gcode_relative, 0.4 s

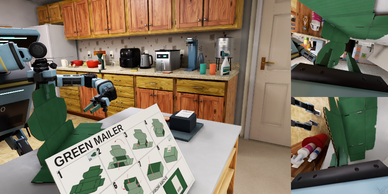R 557 7 253, 0 0 -100, 83 55 0, 2. L 557 244 115, 5 -96 -26, 100 4 2, 45. Base. Camera 1443 -474 469, -55 80 -25, 83 56 -3

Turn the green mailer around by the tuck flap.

T1 G91 G1 X2.2 Y-1.4 Z-0.1 A0.2 B0.1 C27.6 S1.1
T2 G91 G1 X1.4 Y-1.2 Z-0.7
